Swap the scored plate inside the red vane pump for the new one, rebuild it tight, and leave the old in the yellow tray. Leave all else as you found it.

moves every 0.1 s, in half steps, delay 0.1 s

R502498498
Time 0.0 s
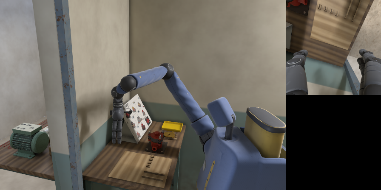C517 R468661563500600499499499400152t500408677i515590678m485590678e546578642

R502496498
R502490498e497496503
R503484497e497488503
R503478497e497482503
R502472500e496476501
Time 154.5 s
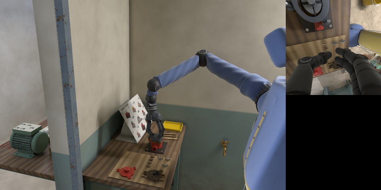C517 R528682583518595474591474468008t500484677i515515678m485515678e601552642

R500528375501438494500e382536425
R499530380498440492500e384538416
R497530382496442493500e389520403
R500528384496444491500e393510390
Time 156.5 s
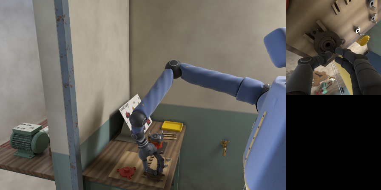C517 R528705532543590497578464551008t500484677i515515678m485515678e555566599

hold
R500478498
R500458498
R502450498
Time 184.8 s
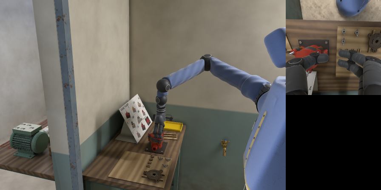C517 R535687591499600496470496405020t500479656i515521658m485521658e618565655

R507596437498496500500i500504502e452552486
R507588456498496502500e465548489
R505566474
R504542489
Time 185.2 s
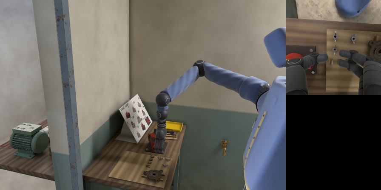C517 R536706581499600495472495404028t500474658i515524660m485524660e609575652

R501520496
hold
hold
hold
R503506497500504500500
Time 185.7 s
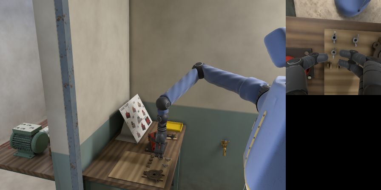C517 R536709581498600495472495404028t500474658i515524660m485525660e608577652

R505518497500508500500
R503526497500508500500
R501528496500506500500
R501524496
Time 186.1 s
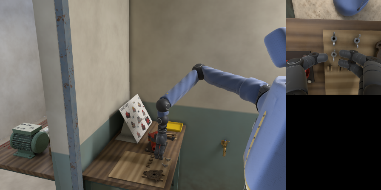C517 R537713581499600495467495406028t500474658i515524660m485525660e607581652

R502516498
R502506498
hold
hold
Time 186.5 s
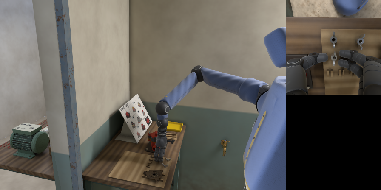C517 R537717580499600495467495406028t500474658i515524660m485525660e607583652

Rt500505500i500496500m500496500
Rt500506500i500495500m500495500
hold
Rt500503500i500495500m500495500
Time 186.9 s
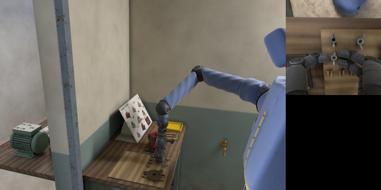C517 R537717581498600495467495406018t500479658i515520660m485520660e607583652

Rt500502500i500495500m500495500
Rt500502500i500495500m500495500
Rt500503500i500495500m500495500
Rt500503500i500495500m500495500
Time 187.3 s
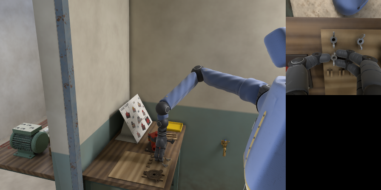C517 R537717581498600495467495406010t500482658i515515660m485515660e607583652

Rt500504500i500495500m500495500
Rt500499500i500500499m500499500
Rt500501499i500500499m500499499
Rt500503498i500499499m500498498
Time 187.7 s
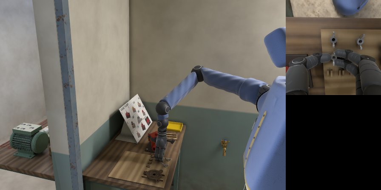C517 R537717580498600495467495406009t500482659i515513660m485513660e607583652

Ri500498499
Rt500504498i500497499m500497498
hold
hold
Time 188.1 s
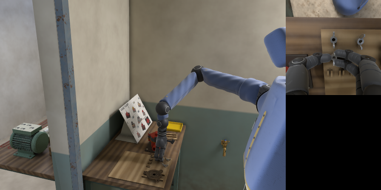C517 R537717581498600495467495406007t500483658i515512659m485513660e607583652

R502488498e502488502
R502476498e504486501
R500464498e509484504
R502458500e509480502
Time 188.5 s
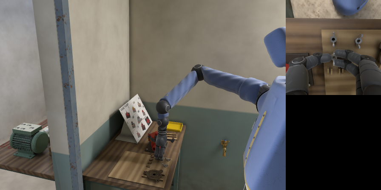C517 R537713581498600495467495406007t500483658i515512659m485513660e608580652

R502460498
R501472496
hold
R500494498
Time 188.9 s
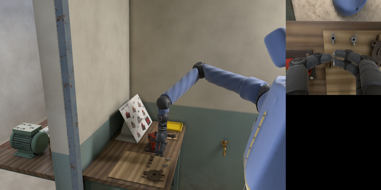C517 R537707581498600495467495406007t500483658i515512659m485513660e609576652

hold
hold
R501484504
R497468513502498500500
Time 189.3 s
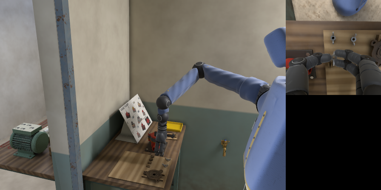C517 R537706581498600495467495406007t500483658i515512659m485513660e610576652

R491444524502496500500
R485426536500494500500
R479420554500492500500e535458511
R472424569500488500500e532458507
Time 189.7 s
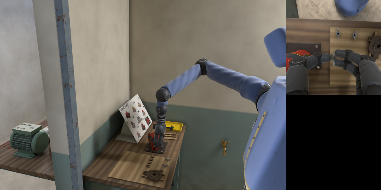C517 R533692590498600495471495404007t500483658i515512659m485513660e616568654

R467440583500486500500e526470505
R463460594502486498500
R457478605502484500500
R457492607502484500500
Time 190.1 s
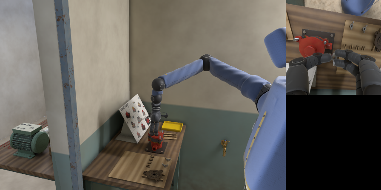C517 R525683611499600494483494402007t500483658i515512659m485513660e620563655

R464502591502486500500
R473508565502488502500e489504496
R485516536502494502500e489504496
R495520513
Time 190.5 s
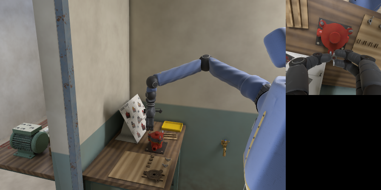C517 R519685628500600494491494401007t500483658i515512659m485513660e619563655

R500514500
hold
hold
hold
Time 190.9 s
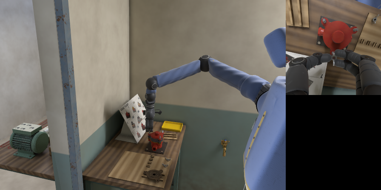C517 R519687628500600495491495401007t500483658i515512659m485513660e619564655

R502502498
R502510498
R502512498
R500510498
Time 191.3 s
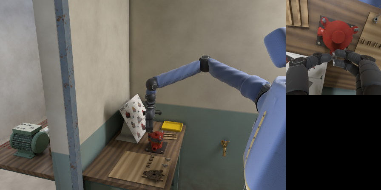C517 R519689628500600495491495401007t500483658i515512659m485513660e618565655

R502504498
Rt500503499i500499500m500497499
Rt500502499
hold
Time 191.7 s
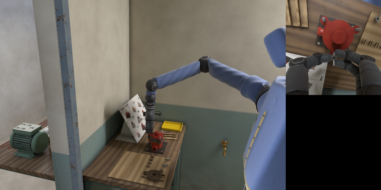C517 R519690628500600495491495401007t500483658i515512660m485513660e618566655

R502498498
R500504498500496500500
R499510496500494500500
hold
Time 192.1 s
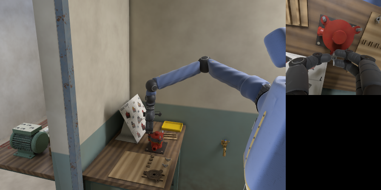C517 R518692628500600495493495400007t500483658i515512660m485513660e617567655

hold
Rt500503499
Rt500504499i500498499
Rt500503499m500498499
Rt500501500i500499500m500499500
Rt500499500i500501500m500501500
Rt500498500i500503500m500502500
Rt500497500i500504500m500504500
Rt500496500i500505500m500505500
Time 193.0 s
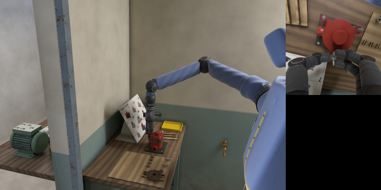C517 R518692628500600495493495400011t500481659i515514660m485514660e617567655

R502498498t500491500i500510500m500510500
Rt500493500
Rt500497500
Rt500501500
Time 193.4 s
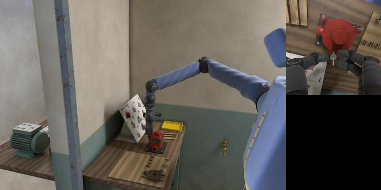C517 R518692628500600495493495400028t500473659i515523660m485523660e617567655

hold
hold
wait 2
R502480498
R503462495
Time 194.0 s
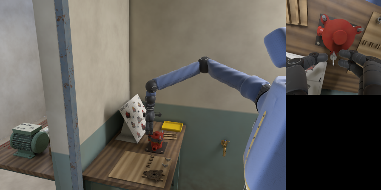C517 R518691628500600495493495400028t500474659i515524660m485524660e618566655

R510452478500502500500
R518454451500504500500
R531470416502506500500e502486498
R541492387502510500500e495494497
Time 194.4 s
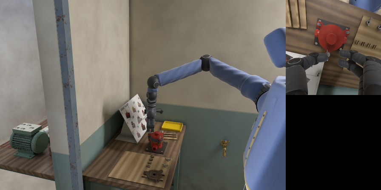C517 R522682618499600495490495401028t500474659i515524660m485524660e620562655

R545508376500510498500e487508497
R546520380498510498500e478518494
R543534385498510498500e472522492
R541548387498510500500e463530488
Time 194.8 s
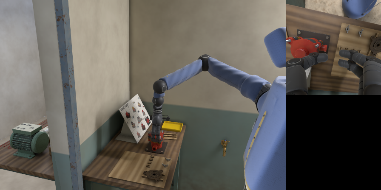C517 R532687592499600496482496402028t500474659i515524660m485524660e615564653

R542562389498510500500
R541568395498508500500
R535566405498508500500
R530554420498506500500e457540479
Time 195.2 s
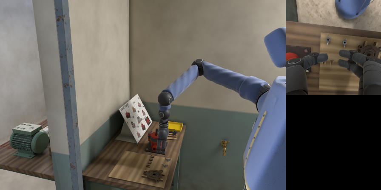C517 R540702569498600496475496403028t500474659i515524660m485524660e603573649

R521540446498504500500
R512526469
R507514486
R503502495
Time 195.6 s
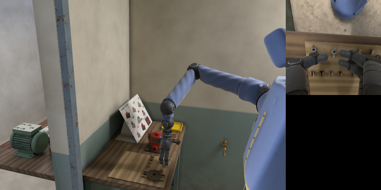C517 R543709561498600495473495404028t500474659i515524660m485524660e598578646

hold
hold
R502506498500504500500
R503518495500506500500
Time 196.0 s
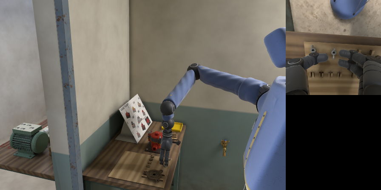C517 R543709561498600495472495404028t500474659i515524660m485524660e598579646

R503526495500504500500
R502530498
R500524498500502500500
R501516496
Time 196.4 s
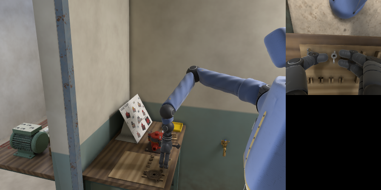C517 R543716561498600495470495405028t500474659i515524660m485524660e597583646

R502508498
R502500498
Re502496502
R502498498
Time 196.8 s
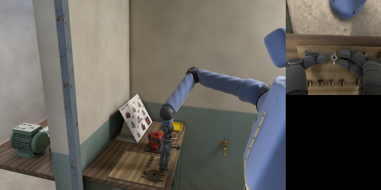C517 R543717561498600495470495405027t500474659i515524660m485524660e597584646

hold
Rt500505500i500496500m500496500
Ri500495500m500495500
Rt500505500i500495500m500495500
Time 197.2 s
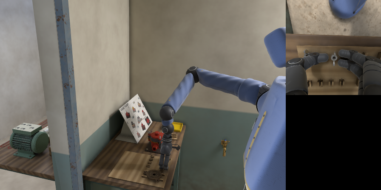C517 R543717561498600495470495405021t500478658i515521660m485522660e597583646

Rt500503500i500495500m500495500
Rt500502500i500495500m500495500
Rt500503500i500495500m500495500
Rt500503500i500495500m500495500
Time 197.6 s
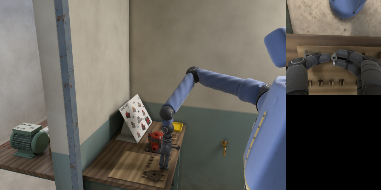C517 R543717561498600495470495405012t500481659i515516660m485516660e597583646

Rt500504500i500495500m500495500
Rt500499500i500495500m500499500
Rt500500499i500500499m500499499
Rt500502498i500499498m500498498
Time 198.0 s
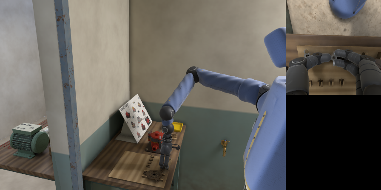C517 R543717561498600495470495405009t500481659i515512660m485514660e597583646

Rt500504498
hold
R502496498i500498499m500497499
R502488498t500503499i500498500
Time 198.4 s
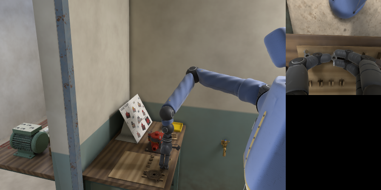C517 R543717561498600495470495405008t500483658i515512659m485514660e597583646

R502476498
R502464498
R502458498
R500462498
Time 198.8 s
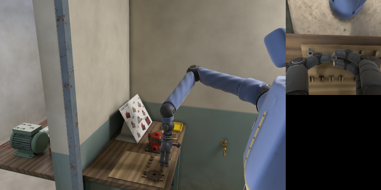C517 R543710561498600495470494405007t500483658i515512660m485513660e599580646

R500472498
R501486496
R501494496
hold
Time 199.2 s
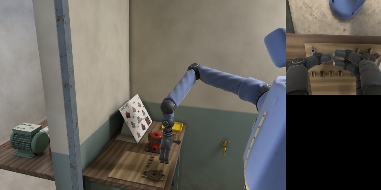C517 R543707561498600495470495405007t500483658i515512660m485513660e599578646

hold
R502488510502496500500e512488508
R502476526502492500500e526480515
R500460547500486500500e546474525
R500448567500482500500e562468532
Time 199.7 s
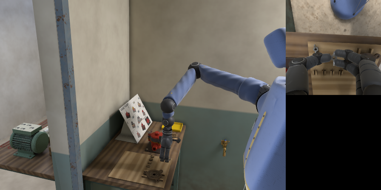C517 R543704565499600495474495404007t500483658i515512660m485513660e604574649

R500434586502476500500e573462534
R500428598502472498500e576462531
R500436604502470498500e578468530
R499446611502470498500e576478529
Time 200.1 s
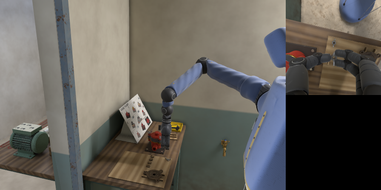C517 R543690585499600495493495400007t500483658i515512660m485513660e621565656

R500460615502468498500e569486524
R499472619502466500500t500504499i500497499e561490520
R499484621502466500500e552494515
R501494618502466500500e539504512
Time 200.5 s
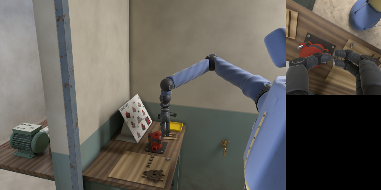C517 R543683612501600495519494402007t500483659i515512660m485513660e636562661

R499502600502472500500e526506509
R500508576502480500500
R501516541502488500500
R501520514
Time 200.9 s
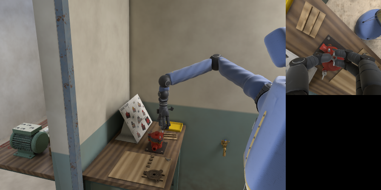C517 R543684632502600494537494407007t500483659i515512660m485513660e640564662

R500512500t500503498i500498499
R502502498502498502500t500502498m500497499
hold
hold
